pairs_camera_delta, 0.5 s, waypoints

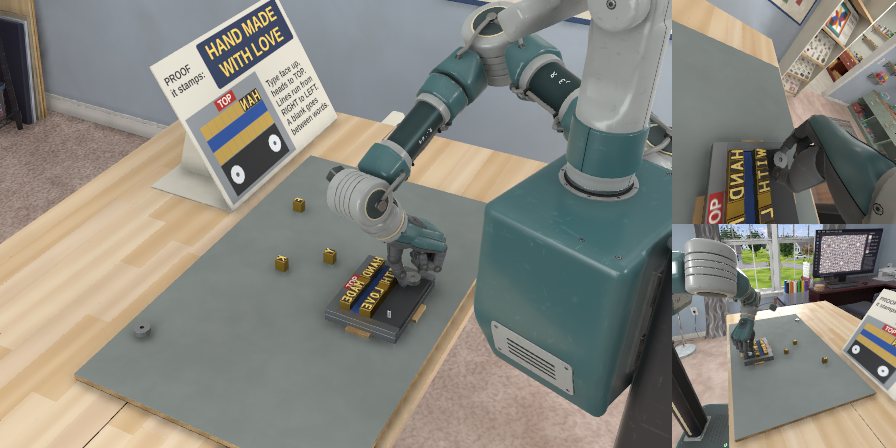R 123 80 1329, 3 81 59, 88 -30 37, 10, tips 13 29 124, 15 64 126, 6 44 70, -10 40 61, -21 40 55. Camera 885, 0 -82 -58

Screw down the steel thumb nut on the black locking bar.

position x=+0 y=-1 z=+1 rotation rx=+0.2 ry=-38.8 rz=-27.4 grip=+6 thumb thumb_x=+0 thumb_y=-5 thumb_z=+0 index index_x=+0 index_y=+4 index_z=+0 middle middle_x=+0 middle_y=+0 middle_z=+1 ring ring_x=+0 ring_y=+0 ring_z=+1 little little_x=+0 little_y=+0 little_z=+2
